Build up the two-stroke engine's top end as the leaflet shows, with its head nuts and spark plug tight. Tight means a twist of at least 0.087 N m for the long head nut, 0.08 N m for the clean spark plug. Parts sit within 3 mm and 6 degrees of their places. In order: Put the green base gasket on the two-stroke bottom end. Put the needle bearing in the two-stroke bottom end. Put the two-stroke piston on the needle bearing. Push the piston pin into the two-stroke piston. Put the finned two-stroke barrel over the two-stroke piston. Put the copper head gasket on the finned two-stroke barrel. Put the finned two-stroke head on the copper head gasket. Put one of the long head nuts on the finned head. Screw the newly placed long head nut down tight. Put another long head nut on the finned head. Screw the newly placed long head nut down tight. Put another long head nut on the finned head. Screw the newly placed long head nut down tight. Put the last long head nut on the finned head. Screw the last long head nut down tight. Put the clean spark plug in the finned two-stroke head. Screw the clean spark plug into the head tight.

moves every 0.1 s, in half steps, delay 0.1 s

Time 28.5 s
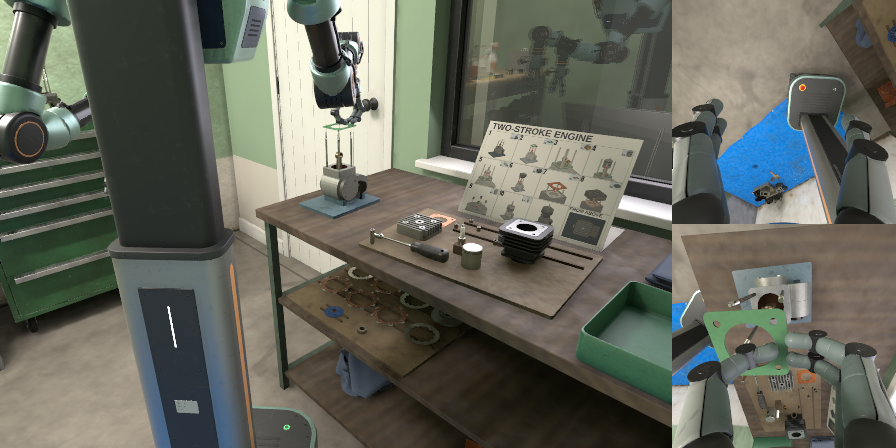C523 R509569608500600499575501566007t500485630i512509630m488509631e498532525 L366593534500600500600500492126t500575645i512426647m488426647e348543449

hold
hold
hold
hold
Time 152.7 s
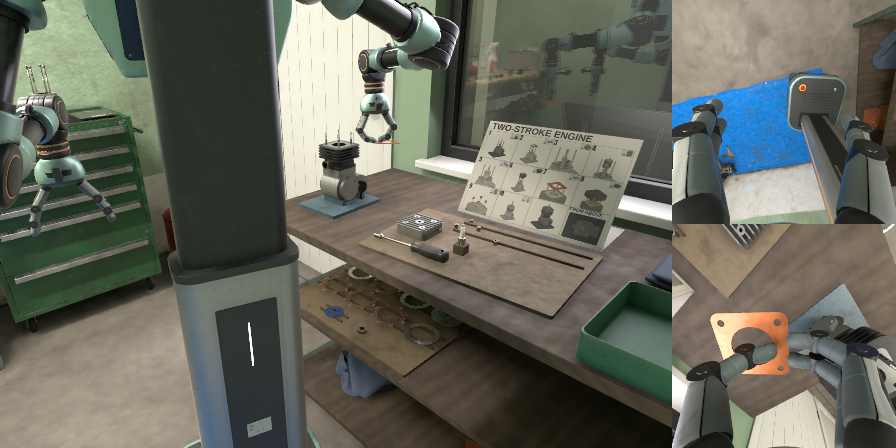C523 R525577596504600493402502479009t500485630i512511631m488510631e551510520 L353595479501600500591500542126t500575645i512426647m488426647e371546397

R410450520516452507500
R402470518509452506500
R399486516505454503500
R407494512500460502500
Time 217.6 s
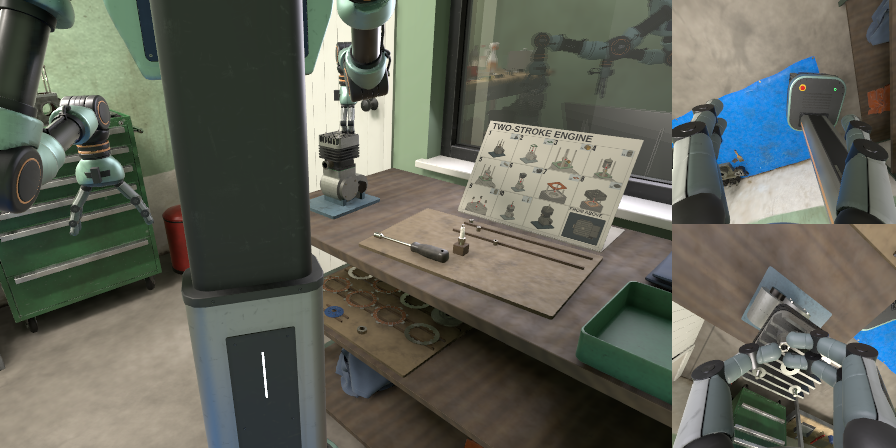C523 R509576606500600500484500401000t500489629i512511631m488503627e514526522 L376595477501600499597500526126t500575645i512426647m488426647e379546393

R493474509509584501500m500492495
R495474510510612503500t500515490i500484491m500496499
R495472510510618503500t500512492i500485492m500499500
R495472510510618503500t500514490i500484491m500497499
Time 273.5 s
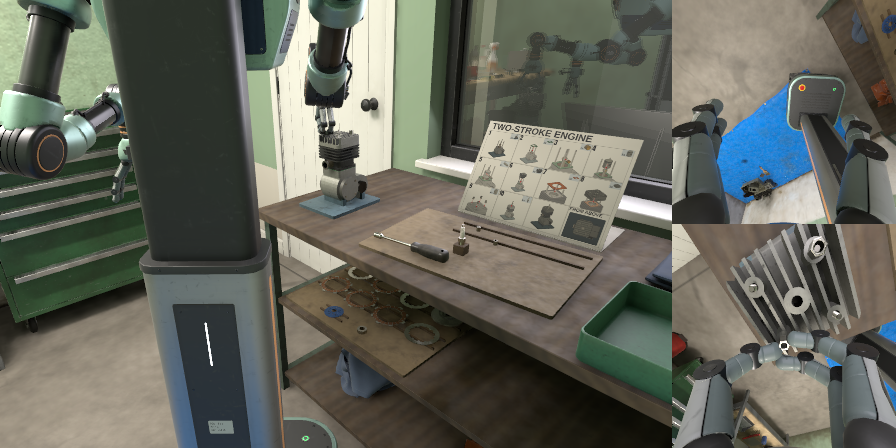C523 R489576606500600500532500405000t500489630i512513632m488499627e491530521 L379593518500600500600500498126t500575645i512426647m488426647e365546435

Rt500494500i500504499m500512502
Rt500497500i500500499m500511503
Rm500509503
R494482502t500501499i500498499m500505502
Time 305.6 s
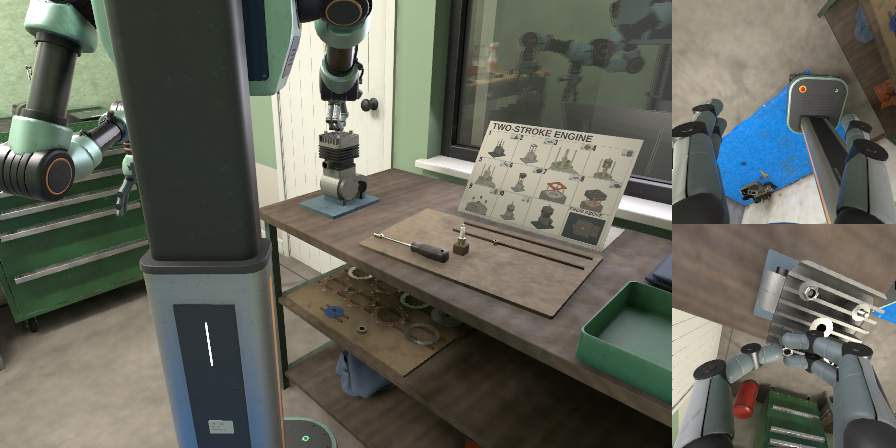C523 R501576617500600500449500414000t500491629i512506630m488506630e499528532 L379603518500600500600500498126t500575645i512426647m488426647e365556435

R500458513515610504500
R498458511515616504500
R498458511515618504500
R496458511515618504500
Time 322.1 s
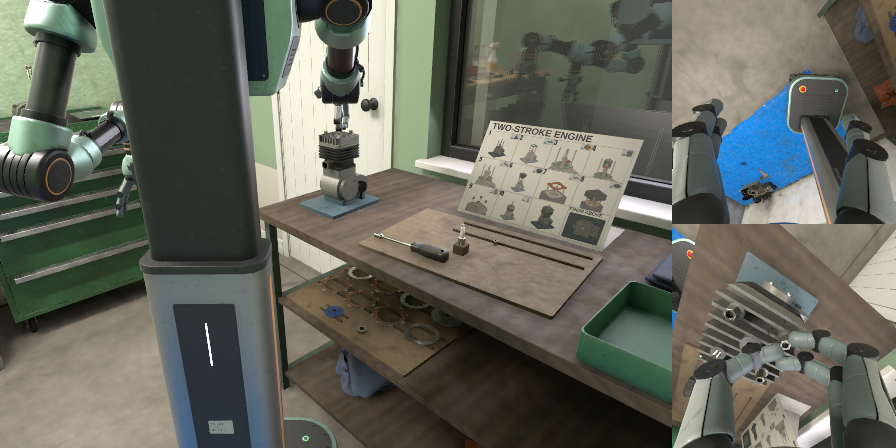C523 R502576615500600500541500591000t500491629i512512632m488498626e500530531 L379603518500600500600500498126t500575645i512426647m488426647e365557435

R492468509514620505500
R493468510514618502500
R493470510512614503500
R492470513512614503500
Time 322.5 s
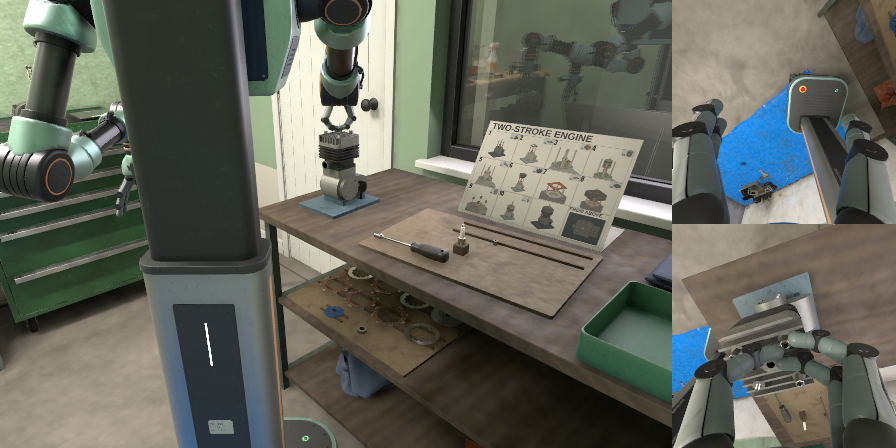C523 R501576614500600501596500528000t500491630i512512632m488498626e499531530 L379603518500600500600500498126t500575645i512426647m488426647e365557435

R492470513512614503500
R494468515512614503500
R495468514512614503500
R496468515512614503500
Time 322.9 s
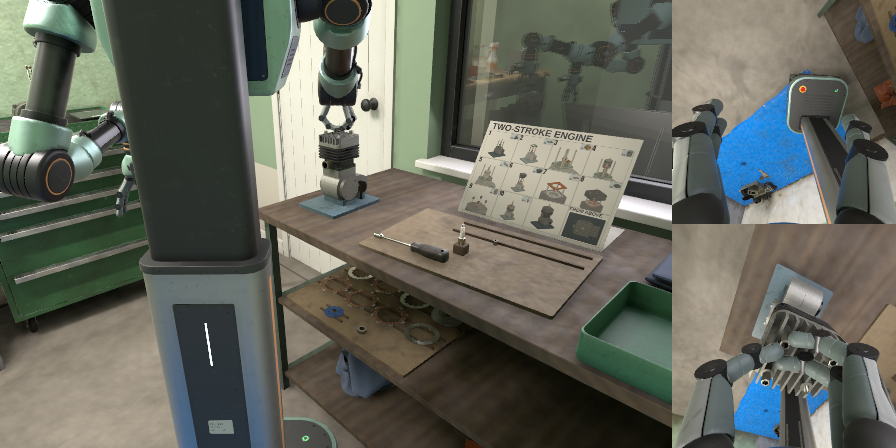C523 R500576615500600500586500449000t500491630i512512632m488498626e498531530 L379603518500600500600500498126t500575645i512426647m488426647e365557435

R496466515514618505500t500516489i500481489m500494496
R498466514514588502500t500507496i500491496m500497498
R500466513514544502500t500499500i500501500m500501500
R500466510513518500500t500498500i500502500m500502500
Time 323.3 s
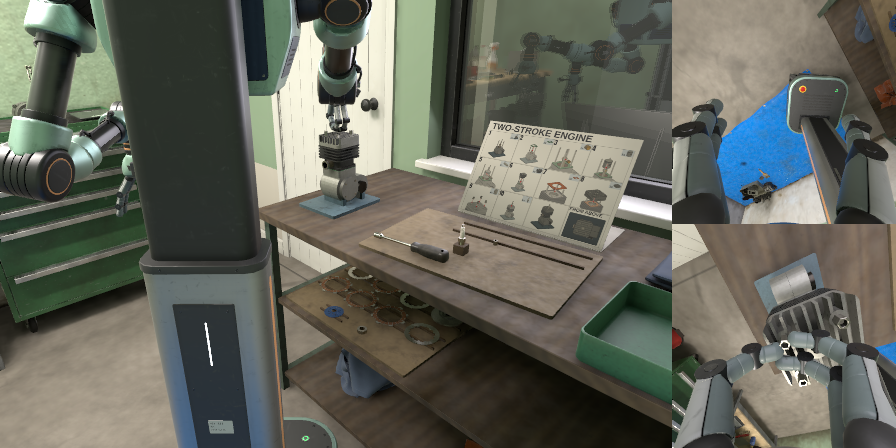C523 R499576616500600501534501406000t500491630i512512632m488499627e498530531 L379603518500600500600500498126t500575645i512426647m488426647e365557435

R500466510t500497500i500504500m500503500
Rt500496500i500505500m500504500
Rt500494500m500511502
Rt500495499i500500499m500512503
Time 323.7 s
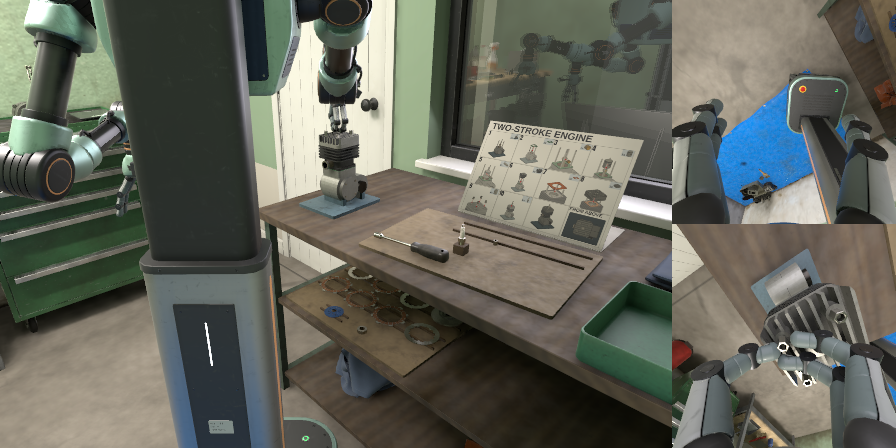C523 R499577615500600500529500404006t500487630i512516632m488502627e498530531 L379603518500600500600500498126t500575645i512426647m488426647e365557435

Rt500498500
Rt500501500i500498499m500506502
R496458515
hold
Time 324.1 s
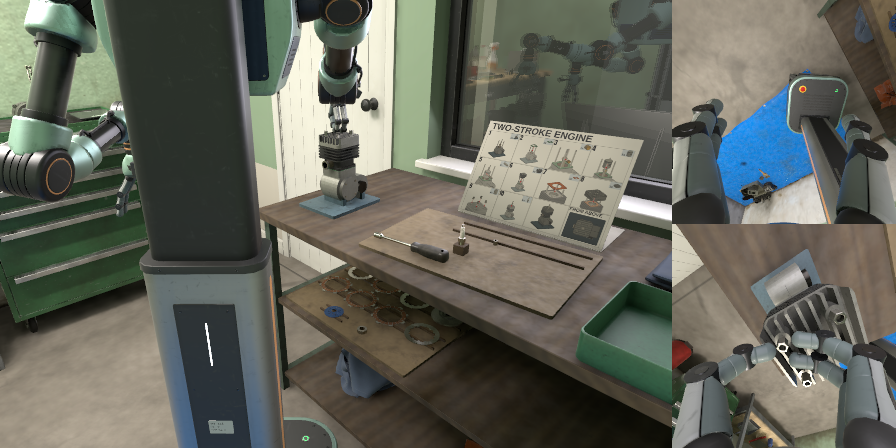C523 R499577615500600500529500404014t500484630i512515631m488513630e498530531 L379603518500600500600500498126t500575645i512426647m488426647e365556435

hold
hold
R499462508514454499500
R500462507515408496500
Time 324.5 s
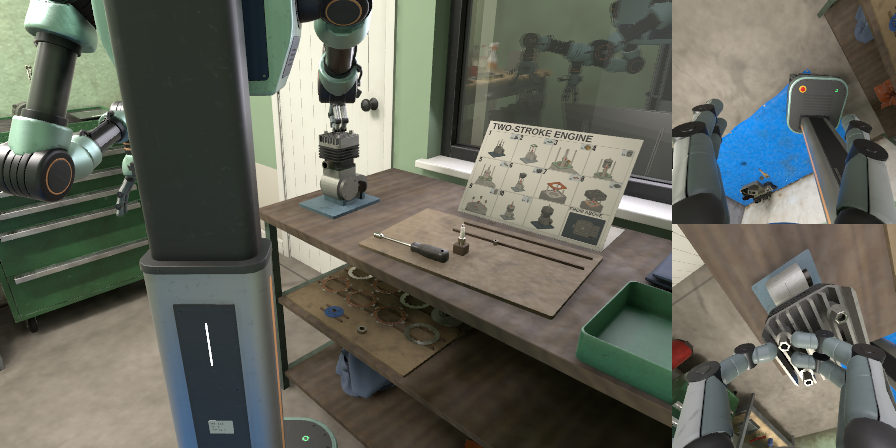C523 R499576616500600500532500405013t500485630i512515631m488514630e498530531 L379603518500600500600500498126t500575645i512426647m488426647e365556435

R502462506515388496500
R500462507514384495500
R503464508512384496500
R504464509512386496500
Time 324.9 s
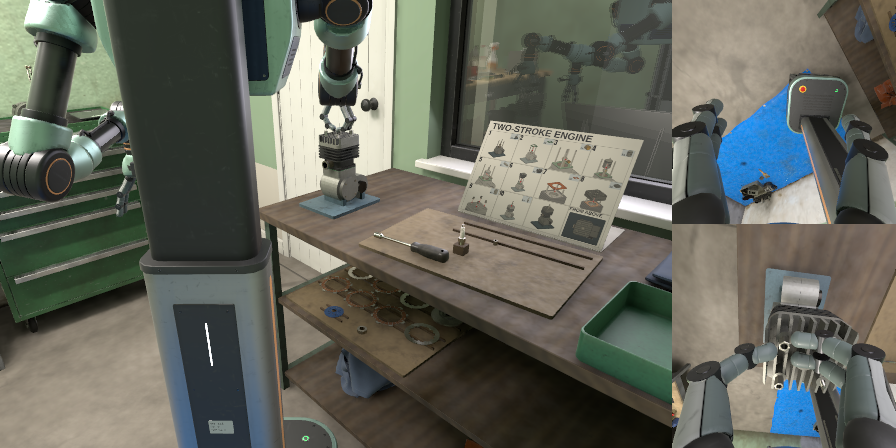C523 R500576615500600501591500458013t500485630i512515631m488514630e498531530 L379603518500600500600500498126t500575645i512426647m488426647e365556435

R506464511512386496500
R503464510512386496500
R502464513514384495500
R502462513515380496500
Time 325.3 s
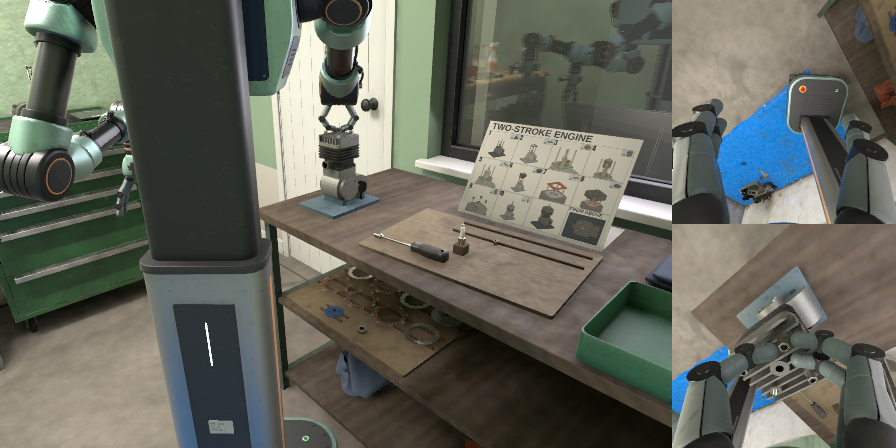C523 R501576615500600500592500539013t500485630i512515631m488514630e499531530 L379603518500600500600500498126t500575645i512426647m488426647e365556435

R502462516515380496500
R501460517514380495500
R499460518514382495500
R497458520514378495500
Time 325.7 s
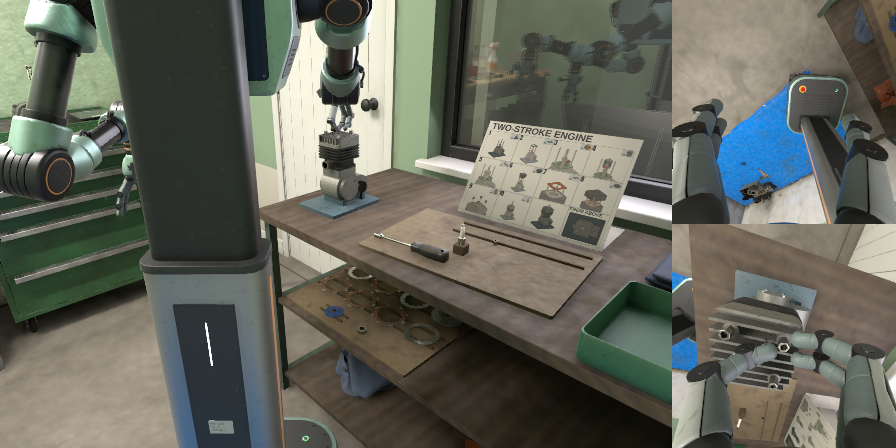C523 R502576616500600501531499595013t500485630i512515631m488514630e500530531 L379603518500600500600500498126t500575645i512426647m488426647e365556435

R497458520515378494500
R497456520516380495500
R495454519516380495500
R495452519516378495500
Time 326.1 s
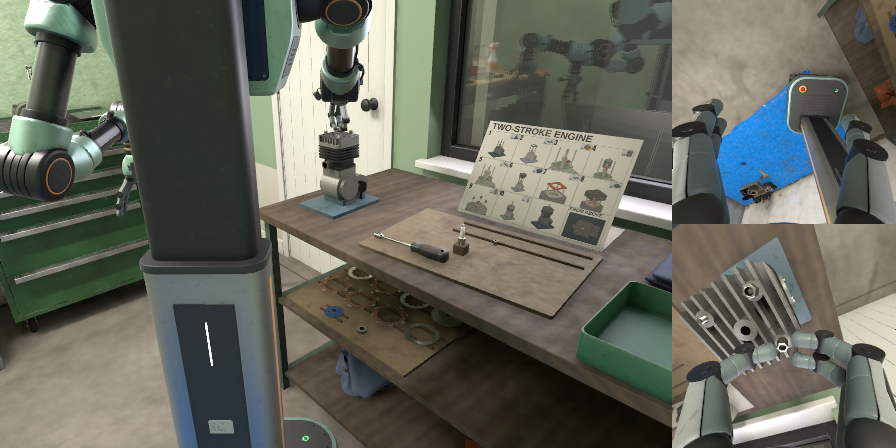C523 R502576617500600501446499584013t500485630i512515631m488514630e500528532 L379603518500600500600500498126t500575645i512426647m488426647e365556435

R492454519516380495500
R492454519515382494500
R492454516515382494500
R494452515516380495500
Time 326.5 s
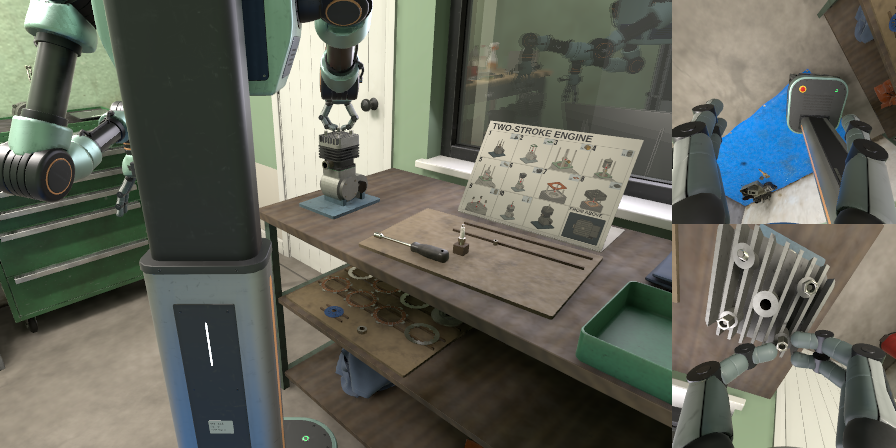C523 R501576618500600500403500524013t500485630i512515631m488514630e499527532 L379603518500600500600500498126t500575645i512426647m488426647e365556435

R492454513516378495500
R492454513516380495500
R493456510516382495500
R494456509516380495500t500501500i500499500
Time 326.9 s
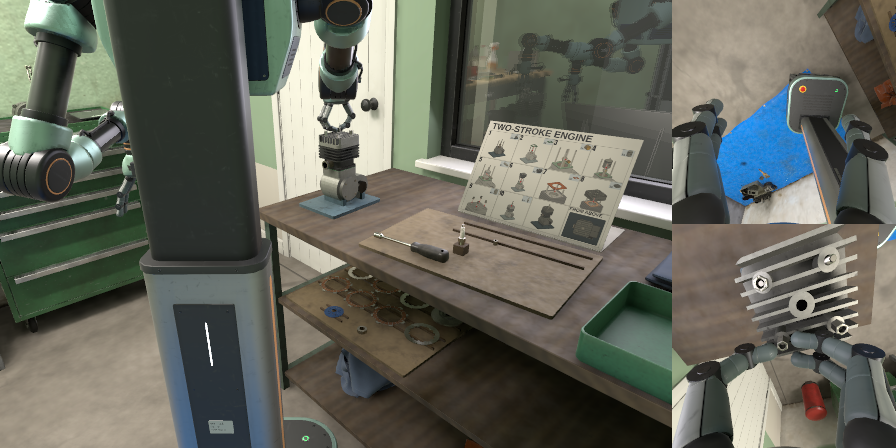C523 R499576617500600500426500433013t500485630i512515631m488514630e498528532 L379603518500600500600500498126t500575645i512426647m488426647e365556435

R497456510515406496500t500506500i500494500m500495501
R498456511516448498500
R497456512516478498500i500494500m500495500
Rt500499499i500499499m500494499
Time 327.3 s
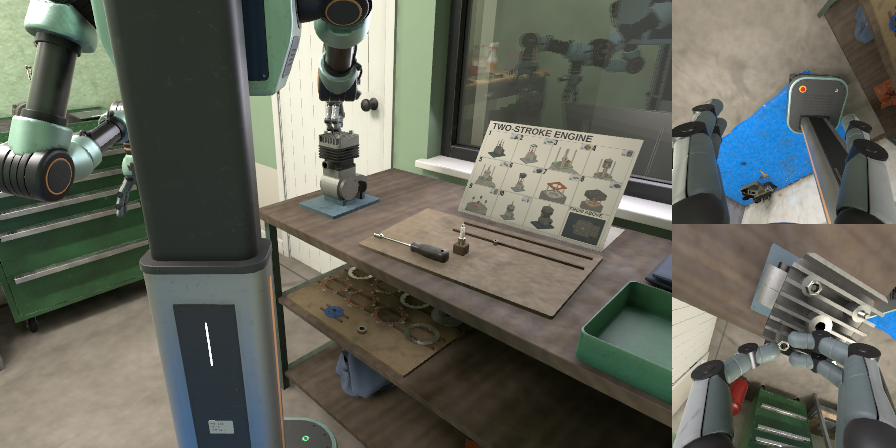C523 R499576616500600501473501404005t500489630i512511632m488510631e498529531 L379603518500600500600500498126t500575645i512426647m488426647e365556435

R498458514m500494499
Rt500504497i500495497m500497498
Rt500512493i500489494m500493495
R499456516516530501500t500514492i500487493m500493494
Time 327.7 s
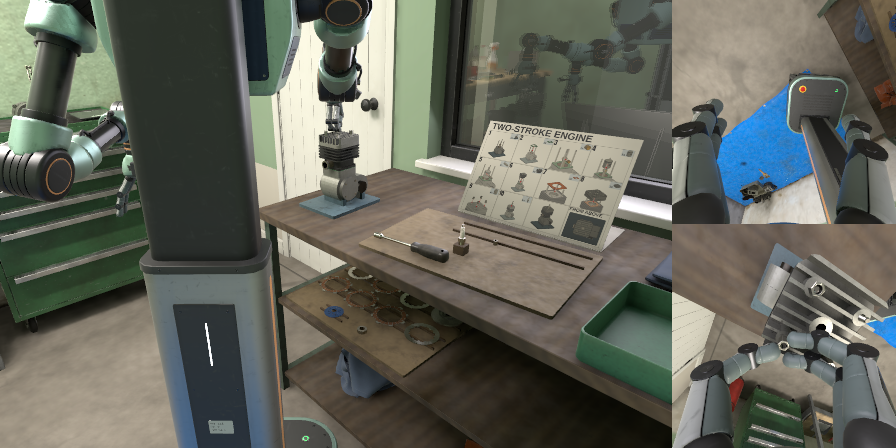C523 R499576616500600500474500403003t500488629i512511631m488505630e498529532 L379603518500600500600500498126t500575645i512426647m488426647e365556435

R501456517515578504500t500509494i500489494m500496497
R501454517516610505500t500510493i500487493m500498499
R501454517516618505500t500511492i500486492m500498499
R502454516515618504500t500513491i500484491m500496498
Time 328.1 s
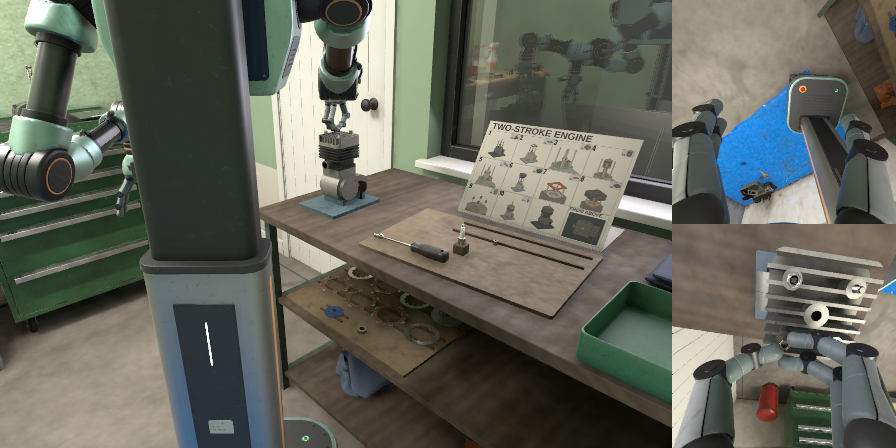C523 R500576617500600501426500433000t500490629i512511632m488501626e499528532 L379603518500600500600500498126t500575645i512426647m488426647e365556435

R502454516515620504500t500515489i500483490m500495497
R501454514516618505500t500516488i500482489m500494496
R501454514516622505500t500517487i500481488m500494496
R500454513516622505500t500518487i500480488m500493496
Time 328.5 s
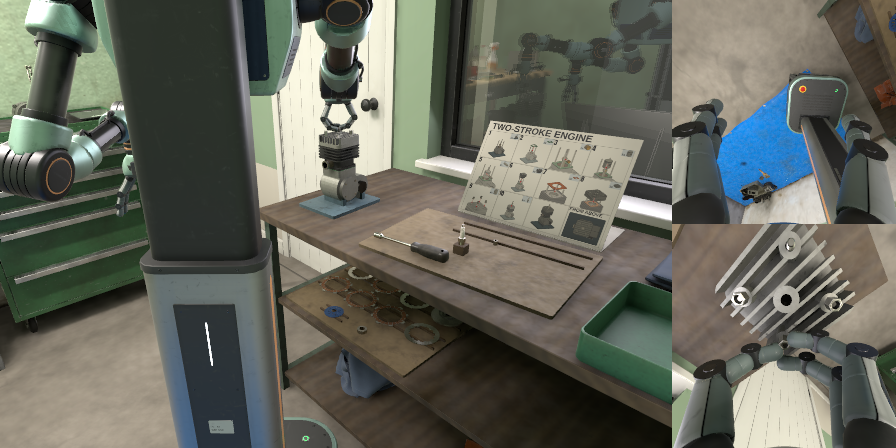C523 R501576618500600500401500514000t500490629i512511632m488499626e500527533 L379603518500600500600500498126t500575645i512426647m488426647e365556435

R498454511518620504500
R498456511518620504500i500479487
R497458510515620504500
R494458509514618505500
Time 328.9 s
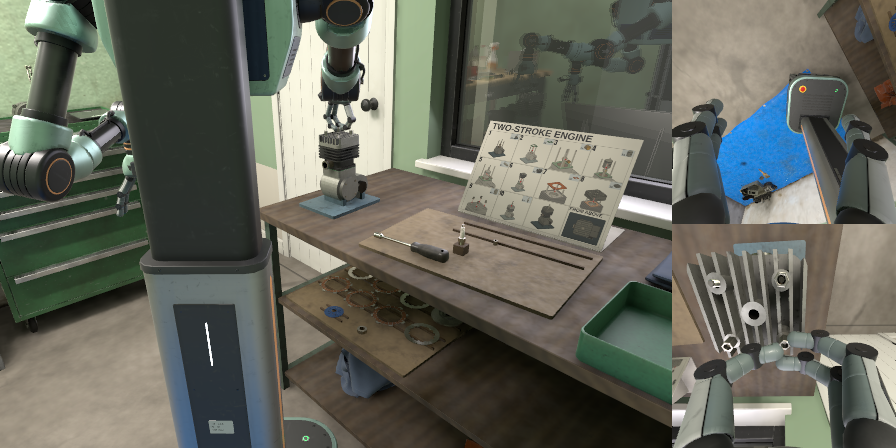C523 R502576617500600501447499585000t500491629i512511632m488499627e500529532 L379603518500600500600500498126t500575645i512426647m488426647e365556435

R494460509515620504500
R493460510515618504500
R492462509515620504500
R492464509515620504500
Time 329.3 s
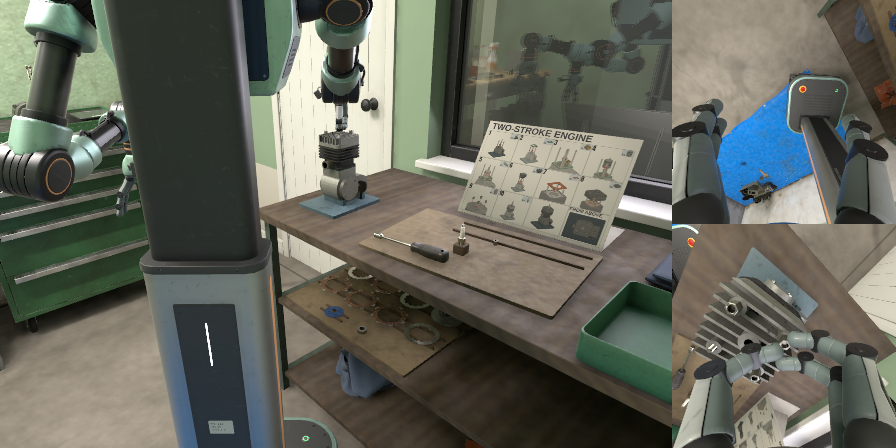C523 R502576615500600500531500595000t500491630i512511632m488499627e500530531 L379603518500600500600500498126t500575645i512426647m488426647e365556435

R491464512515618504500
R491464512514618505500
R491466512512616503500
R491466514512614503500
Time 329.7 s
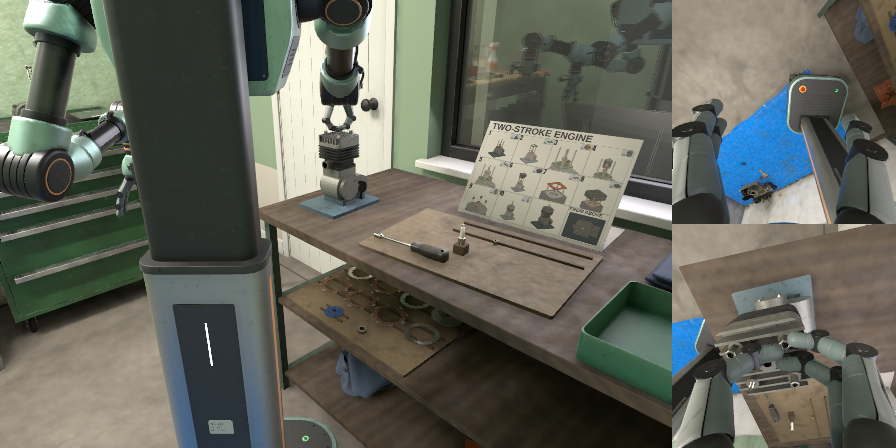C523 R501576614500600500592500538000t500491630i512512632m488499627e499531530 L379603518500600500600500498126t500575645i512426647m488426647e365557435

R491466514514614502500
R492466516515614504500
R494464515514612505500
R495464516514616505500
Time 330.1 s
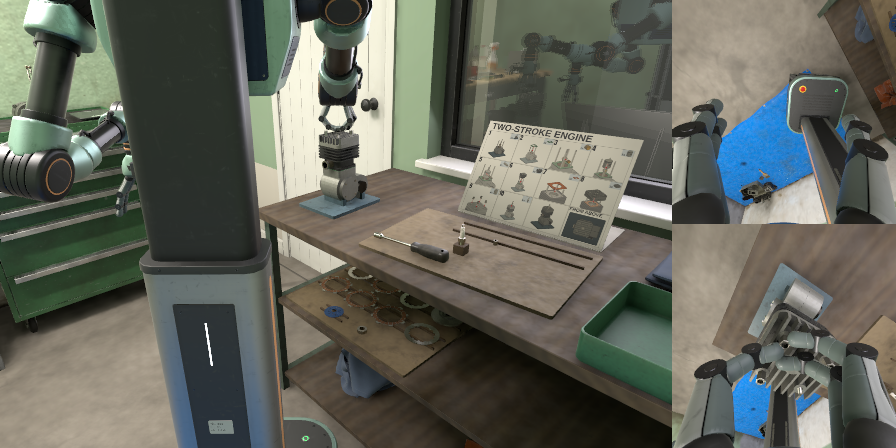C523 R500576614500600501591500458000t500491630i512512632m488499627e498531530 L379603518500600500600500498126t500575645i512426647m488426647e365557435

R496464518512616503500
R496464518512602503500t500512492i500486492m500496497
R498462514514564502500t500502499i500497499m500499500
R500462513516530501500t500499500i500501500m500501500
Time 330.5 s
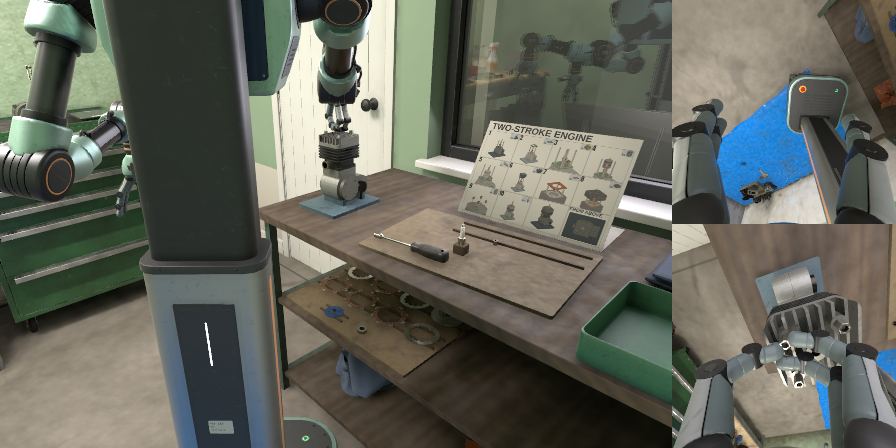C523 R499576616500600500536500407000t500491630i512512632m488499627e498530531 L379603518500600500600500498126t500575645i512426647m488426647e365557435

R498464511514510499500t500497500i500503500m500503500
Rt500496500i500504500m500504500
Rt500494500i500506500m500509501
Ri500502499m500511502
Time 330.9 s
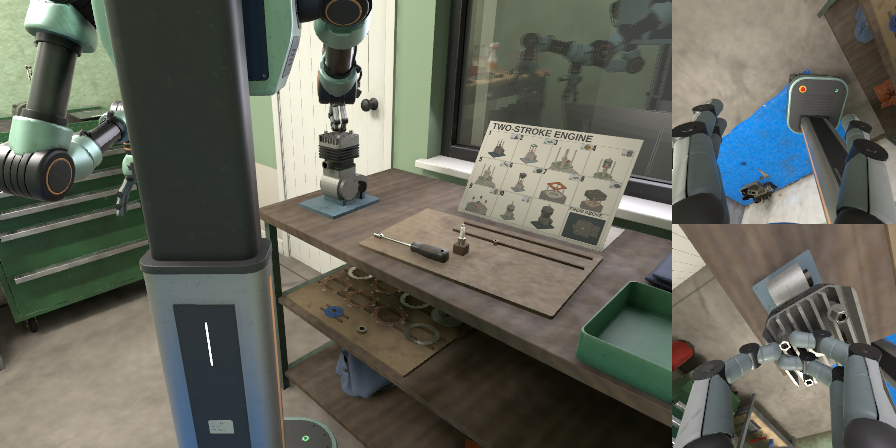C523 R499576616500600501529501404004t500487630i512515632m488502627e498530531 L379603518500600500600500498126t500575645i512426647m488426647e365556435

Rt500498499i500499498m500510502
Rm500507502
R498462511
Rm500502501
